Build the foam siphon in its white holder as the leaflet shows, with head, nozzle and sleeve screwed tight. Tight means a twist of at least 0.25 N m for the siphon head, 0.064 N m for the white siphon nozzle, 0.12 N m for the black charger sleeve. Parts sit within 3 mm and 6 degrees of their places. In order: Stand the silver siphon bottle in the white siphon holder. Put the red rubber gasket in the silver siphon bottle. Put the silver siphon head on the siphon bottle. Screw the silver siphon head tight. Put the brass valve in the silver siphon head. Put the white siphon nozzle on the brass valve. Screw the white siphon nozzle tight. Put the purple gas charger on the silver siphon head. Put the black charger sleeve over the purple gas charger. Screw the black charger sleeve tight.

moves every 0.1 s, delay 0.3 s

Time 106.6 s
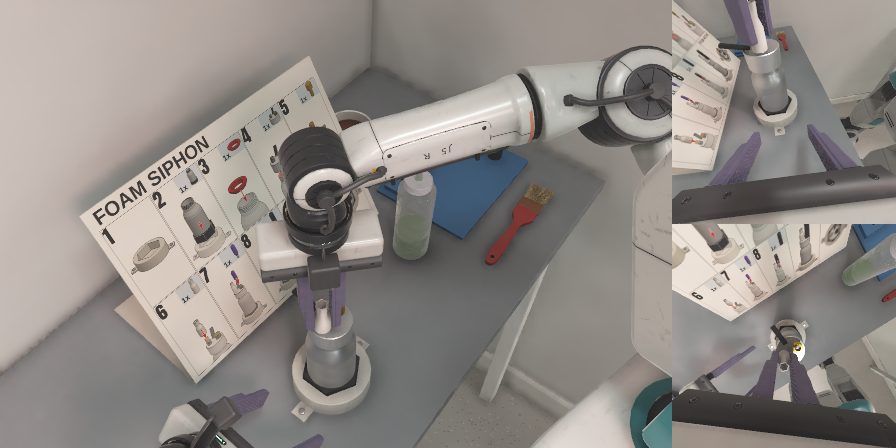C551 R494682354500600500600500495021e567605367 L483714335547569555576500435086e458681225

R500501499500550500515
R500500500500530500511
R500500500499510500500
hold
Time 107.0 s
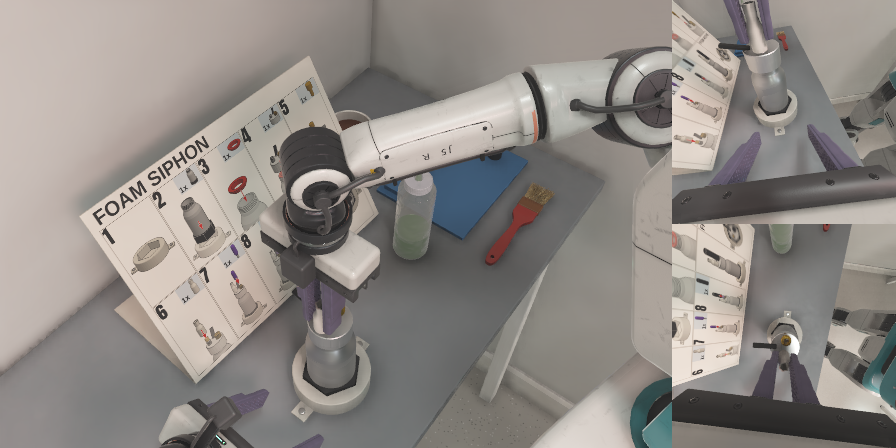C551 R494682354500600500564500423021e567600362 L483714335547569555576500435086e458681225

hold
hold
R500500500500496500500
R500500500500477500500
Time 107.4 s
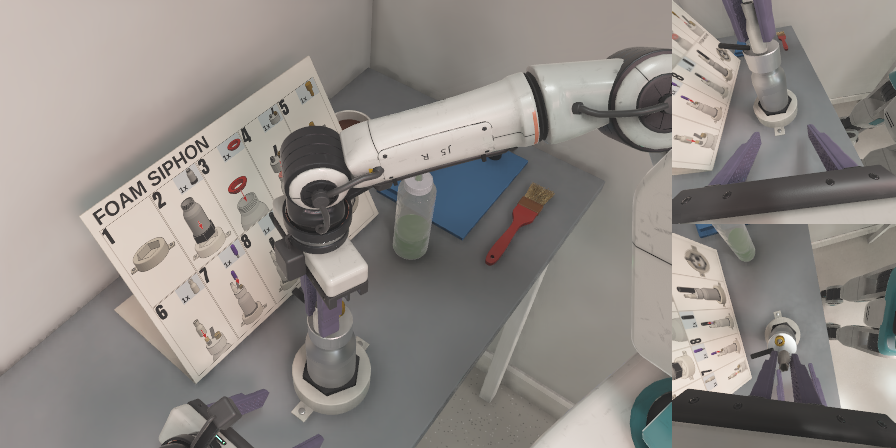C551 R494682354500600500549500413032e567600361 L483714335547569555576500435086e458681225

R500500500500456500500
R500501501501447500500e500508509
R500500500501446500500
R500500500500446500500
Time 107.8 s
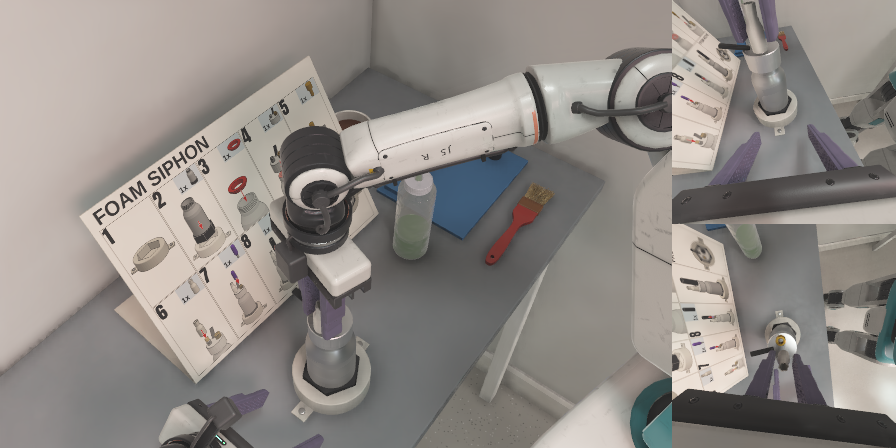C551 R494682354500600499569500428032e567602364 L483714335547569555576500435086e458681225

R500500501500447500500
R500500500500447500500
R500500499500450500500
R500500500500469500500
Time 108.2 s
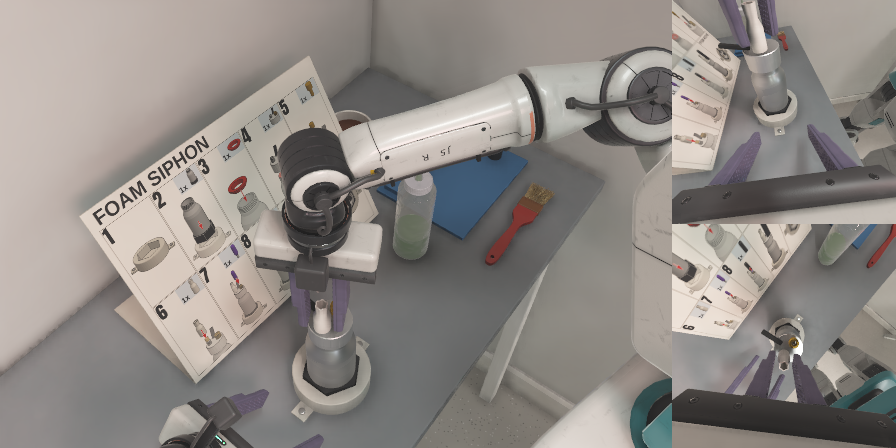C551 R494682354500600500600500503032e567607368 L483714335547569555576500436086e458681225

hold
R500500500500499500500
R500500500500500500484
hold
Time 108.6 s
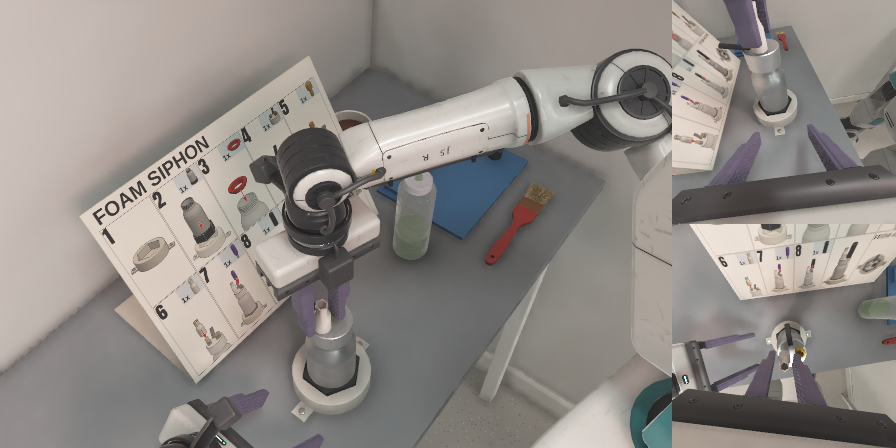C551 R494682354500600500582500557032e567609371 L483714335547569555576500436086e458681225

hold
hold
hold
hold
R500500500500503500500
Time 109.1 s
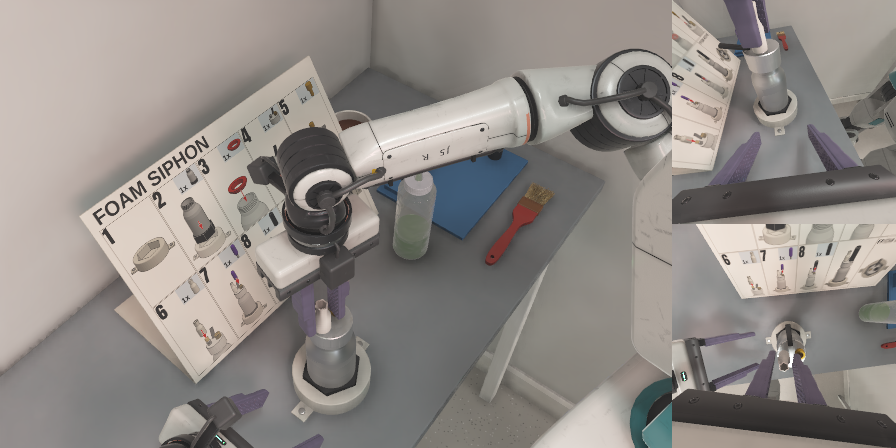C551 R494682354500600500582500557021e567609371 L483714335547569555576500435086e458681225

R500500500500518500492
R500500500500534500500
R500500500500541500500e501490492
R500500500500542500500
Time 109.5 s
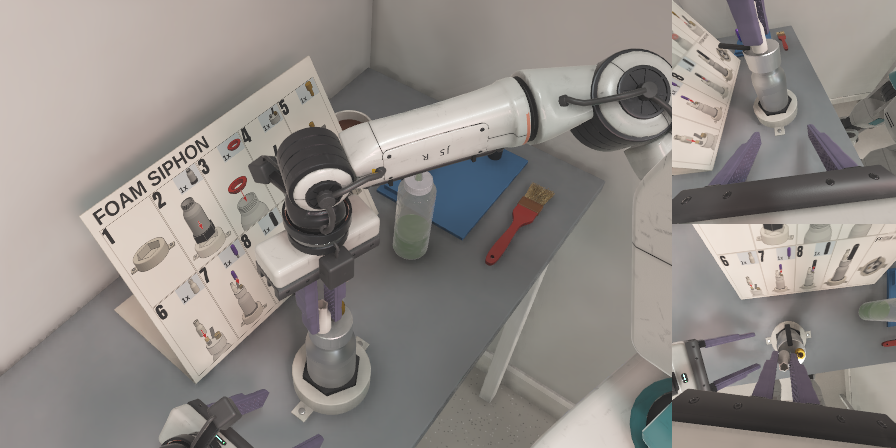C551 R494682354500600500585500553021e567609371 L483714335547569555576500435086e458681225

R500500499500541500500
R500500499500541500500
R500501500500542500500
R500501500500541500500
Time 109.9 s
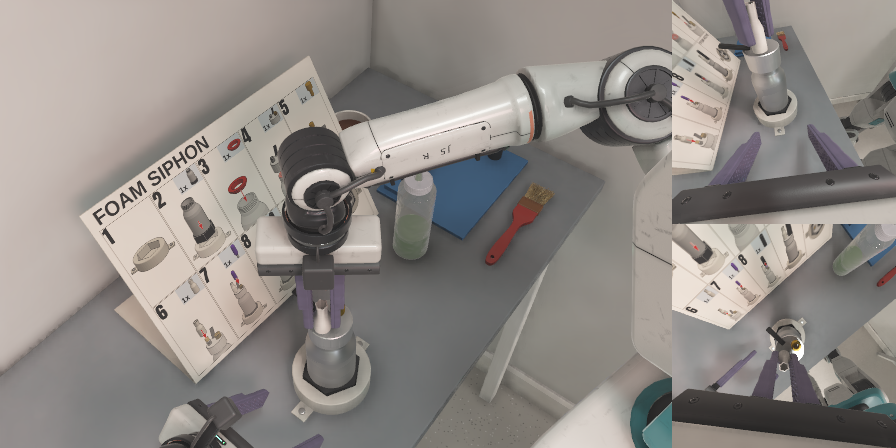C551 R494682354500600500599500485021e567605367 L483714335547569555576500435086e458681225

R500500500500538500500
R500500499500533500500
R500500500500520500500
hold
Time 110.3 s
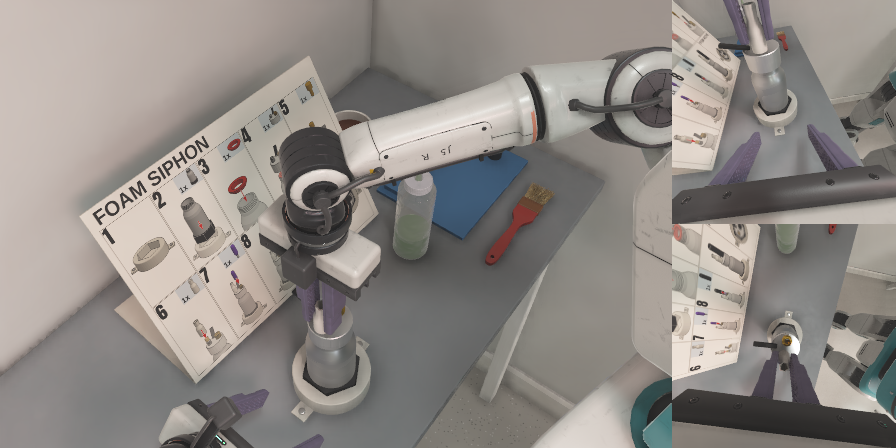C551 R494682354500600500572500431021e567602363 L483714335547569555576500435086e458681225

hold
R500500500500509500500
R500500500500517500500
R500500500500512500500
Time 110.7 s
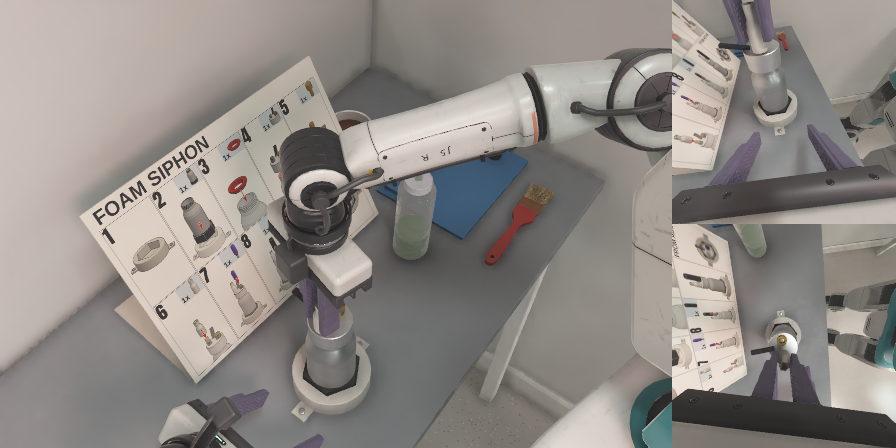C551 R494682354500600500559500419021e567601362 L483714335547569555576500435086e458681225

hold
hold
R501500500500500500514
R501500500500500500511
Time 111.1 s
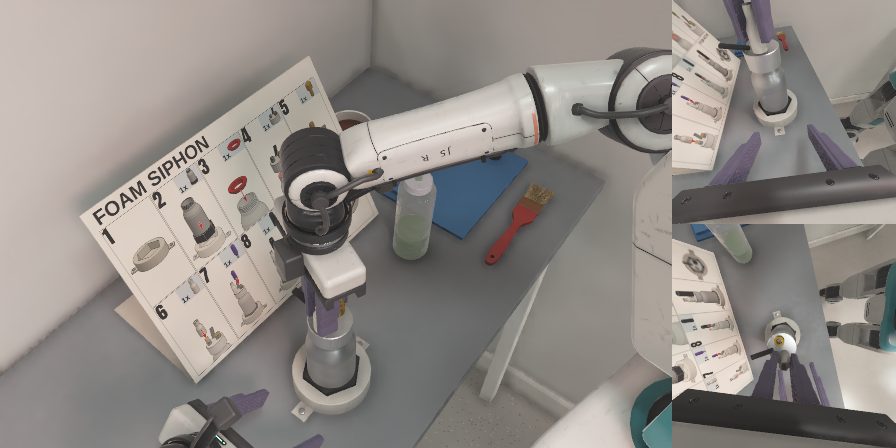C551 R494682354500600500545500411021e567600361 L483714335547569555576500435086e458681225

hold
R500500500
R500500500500497500500
R500500500500477500500
R500500500500456500500
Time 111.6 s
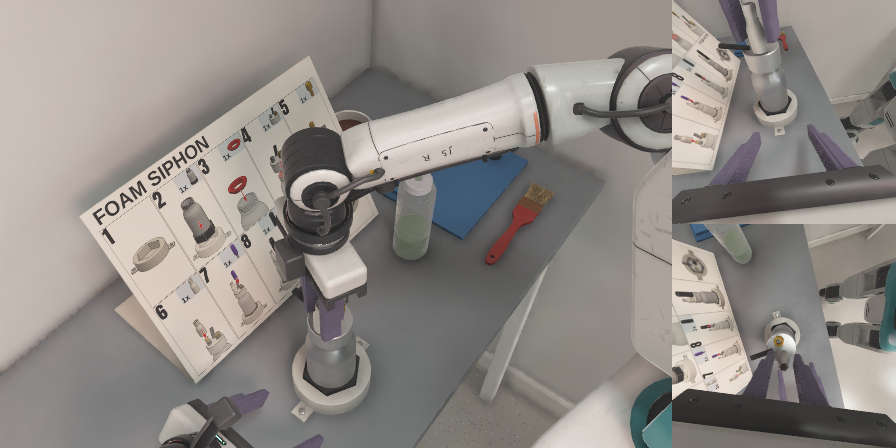C551 R494682354500600500545500411035e567600361 L483714335547569555576500435086e458681225

R499500500500448500500e499508509
R500500500500450500500
R500500500500469500500
R500500500500490500500
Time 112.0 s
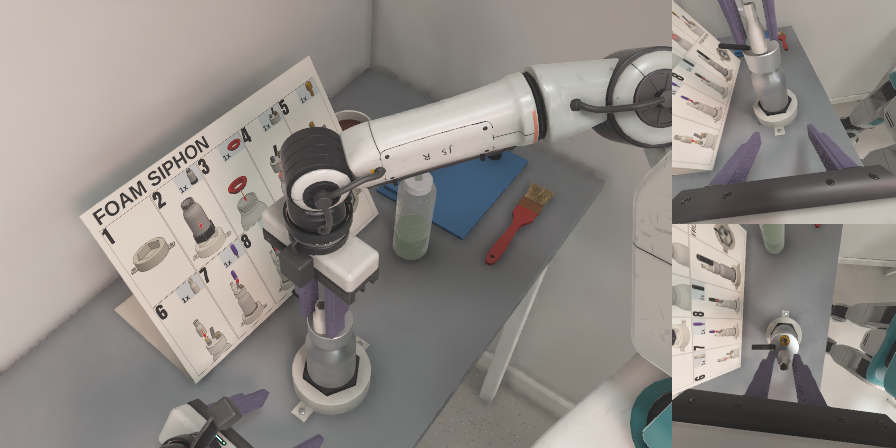C551 R494682354500600500585500448032e567603365 L483714335547569555576500436086e458681225

hold
R500501500500500500484
hold
R500500500
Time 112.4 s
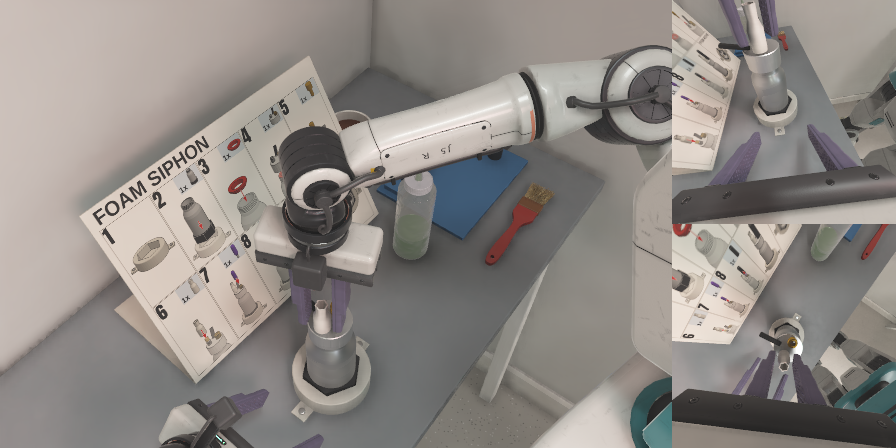C551 R494682354500600500596500473032e567604366 L483714335547569555576500436086e458681225

hold
hold
hold
hold
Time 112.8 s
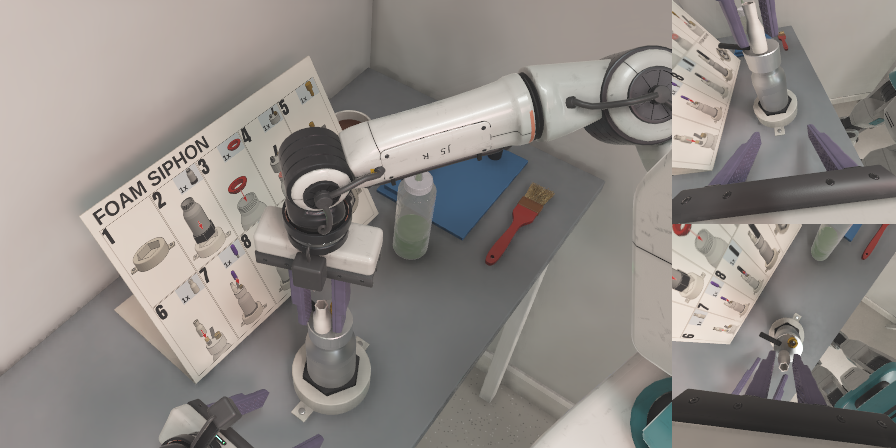C551 R494682354500600500596500473031e567604366 L483714335547569555576500435086e458681225

hold
R500500500500503500500
R500500500500518500490
R500500500500531500500
R500500500500523500500
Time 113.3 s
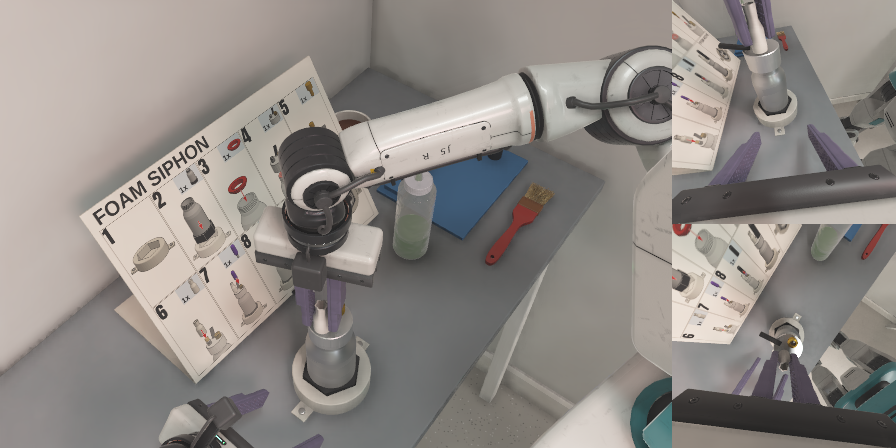C551 R494682354500600500596500472021e567604366 L483714335547569555576500435086e458681225

hold
hold
hold
hold
